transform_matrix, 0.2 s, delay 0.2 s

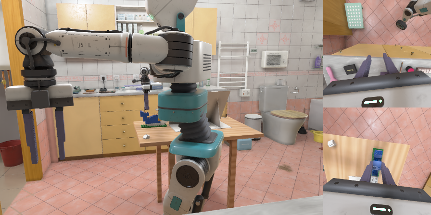R 469 -468 151, -2 -1 -100, 53 -84 0, 30. L 168 661 261, 0 0 -100, -71 -70 0, 46. Base. Camera -279 1032 475, 38 -90 -19, -92 -38 -1
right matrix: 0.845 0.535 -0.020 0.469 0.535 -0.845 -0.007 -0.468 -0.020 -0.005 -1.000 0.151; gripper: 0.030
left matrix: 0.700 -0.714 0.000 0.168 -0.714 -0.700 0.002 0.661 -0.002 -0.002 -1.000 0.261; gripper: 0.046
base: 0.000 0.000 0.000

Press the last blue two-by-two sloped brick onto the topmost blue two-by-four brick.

right matrix: 0.843 0.535 -0.049 0.473 0.534 -0.845 -0.039 -0.464 -0.062 0.007 -0.998 0.128; gripper: 0.000
left matrix: 0.700 -0.714 0.000 0.168 -0.714 -0.700 0.002 0.661 -0.002 -0.001 -1.000 0.261
